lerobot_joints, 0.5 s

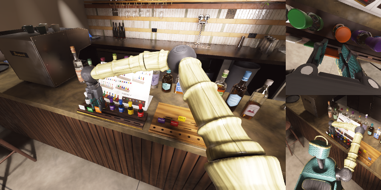R joints 107 13 67 83 110 74 -82, 800 91 83, -1 0 -100, -57 -82 1, 43. Torso joints 674. Base. Head -16 36. Camera 135 -24 618, 78 -22 -59, -27 -96 0
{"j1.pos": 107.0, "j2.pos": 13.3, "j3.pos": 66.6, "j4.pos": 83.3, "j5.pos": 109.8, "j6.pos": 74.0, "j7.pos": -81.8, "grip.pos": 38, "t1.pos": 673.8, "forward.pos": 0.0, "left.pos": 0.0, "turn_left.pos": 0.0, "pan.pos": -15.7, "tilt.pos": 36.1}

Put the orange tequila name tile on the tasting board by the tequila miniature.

{"j1.pos": 106.7, "j2.pos": 13.4, "j3.pos": 66.4, "j4.pos": 83.4, "j5.pos": 109.4, "j6.pos": 73.5, "j7.pos": -81.7, "grip.pos": 28, "t1.pos": 673.9, "forward.pos": 0.1, "left.pos": 0.0, "turn_left.pos": 0.0, "pan.pos": -15.7, "tilt.pos": 36.1}
